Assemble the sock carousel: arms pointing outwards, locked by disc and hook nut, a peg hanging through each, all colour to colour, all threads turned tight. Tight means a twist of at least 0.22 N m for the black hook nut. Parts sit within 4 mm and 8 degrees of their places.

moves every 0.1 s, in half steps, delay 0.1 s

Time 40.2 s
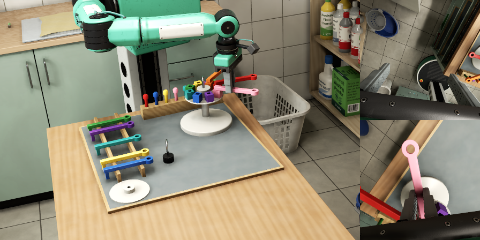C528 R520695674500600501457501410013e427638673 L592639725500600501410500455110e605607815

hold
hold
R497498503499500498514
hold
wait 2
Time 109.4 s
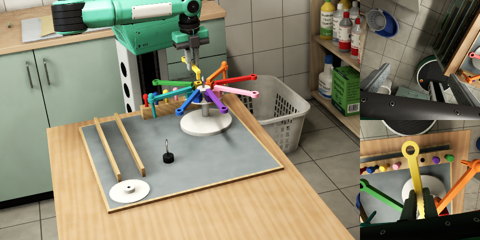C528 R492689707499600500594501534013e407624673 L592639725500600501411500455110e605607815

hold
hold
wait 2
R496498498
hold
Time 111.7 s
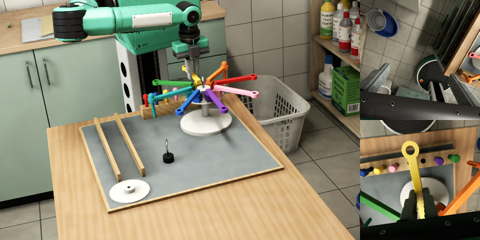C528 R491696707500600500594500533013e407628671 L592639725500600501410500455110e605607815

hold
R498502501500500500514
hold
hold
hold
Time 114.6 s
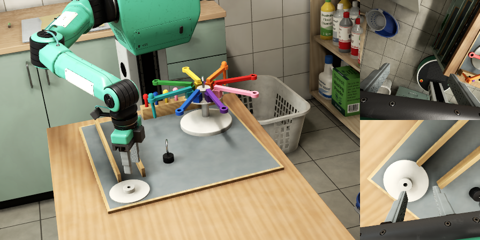C528 R447714599500600501525499597048e387648671 L591639725500600501410500455110e605607815

R495520484498494501500
R499508496
hold
hold
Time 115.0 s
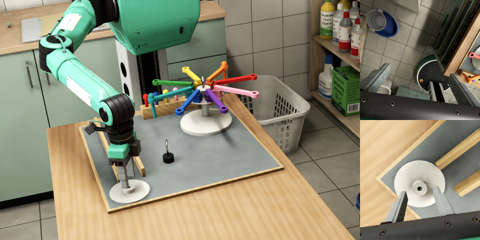C528 R445720594500600501519499598048e392651670 L591639725500600501410500455110e605607815

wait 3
R501496504
hold
R501498504
hold
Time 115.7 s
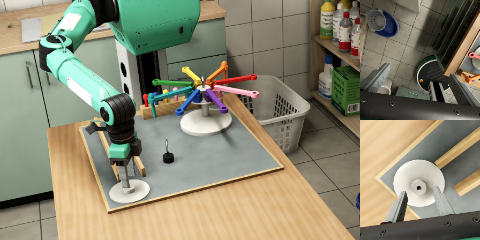C528 R445719594500600500519500598048e392651670 L591639725500600501411500455110e605607815

hold
R497516503499500498496
R496534501
R496538501
R498524501500500500496
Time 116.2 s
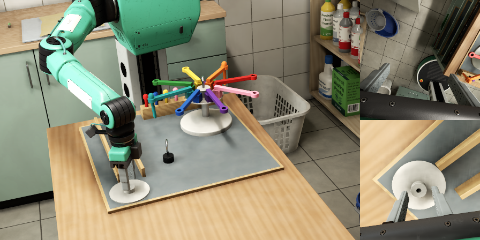C528 R445723594500600500520500598044e392653670 L591639725500600501410500455110e605607815

R498510501
R498502501500500500460
hold
R498498504
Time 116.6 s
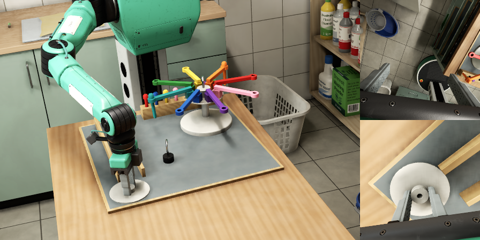C528 R445727594500600500520500598031e393654670 L591639725500600501410500455110e605607815

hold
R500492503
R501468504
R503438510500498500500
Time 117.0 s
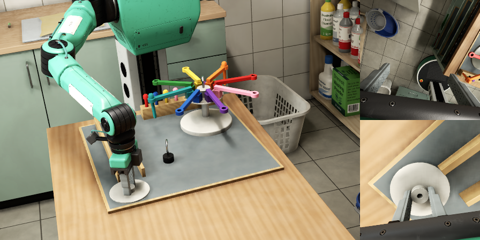C528 R445727594500600500519500598031e393654670 L591639725500600501411500455110e605607815

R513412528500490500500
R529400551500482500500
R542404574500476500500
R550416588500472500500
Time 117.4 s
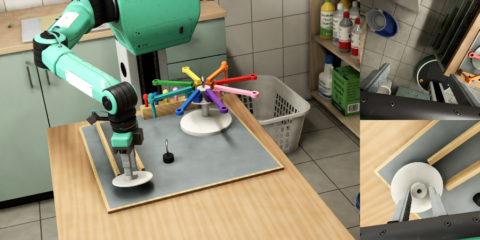C528 R448711599500600500513500599033e388646671 L591639725500600501410500455110e605607815

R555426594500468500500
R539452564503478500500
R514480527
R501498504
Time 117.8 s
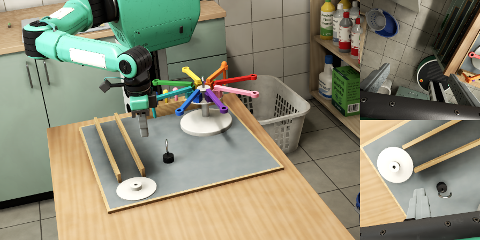C528 R458696616500600499493501600000e383639672 L591639726500600501410500455110e605607815

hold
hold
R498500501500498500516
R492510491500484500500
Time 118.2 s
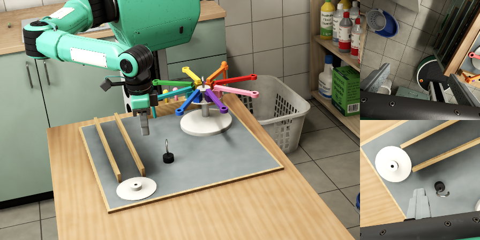C528 R458696616500600500493500600000e383639672 L591639725500600501410500455110e605607815

R487526477500470500539
R482538465500456500500
R479546458498446501511
R474554452498438501500
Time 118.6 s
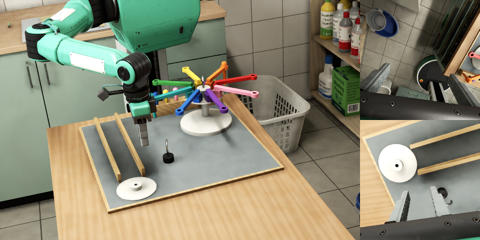C528 R456701611500600501474499596039e385642671 L591639725500600501411500455110e605607815

R471560449499432498500
R474558452499438498500
R479550461498448501500
R487536477498464501500
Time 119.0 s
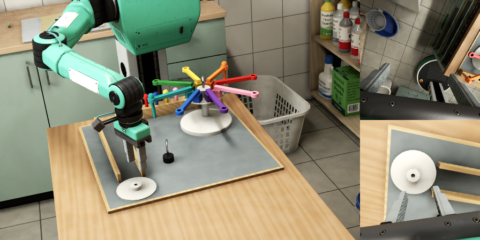C528 R450713601500600501434500575048e389649670 L591639725500600501411500455110e605607815

R493524488498480501500
R496512495
R498502501500498500500
hold
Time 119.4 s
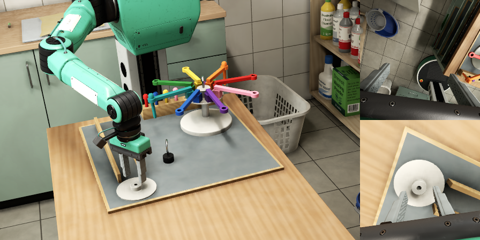C528 R449719597500600500422500562048e392652670 L591639725500600501410500455110e605607815

hold
R498516501499500498497
R498534501
R498538501500502500500
